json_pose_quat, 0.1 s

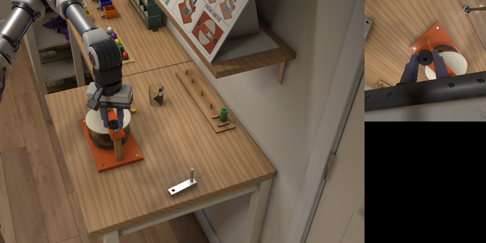R 556 -109 174, 1 0 -100, -87 49 0, 29. Base. Camera 344 -1037 1028, 30 68 -67, 92 -40 2
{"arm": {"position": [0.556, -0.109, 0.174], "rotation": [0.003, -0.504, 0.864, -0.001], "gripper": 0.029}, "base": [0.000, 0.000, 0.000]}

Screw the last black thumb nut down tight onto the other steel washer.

{"arm": {"position": [0.557, -0.105, 0.173], "gripper": 0.000}}
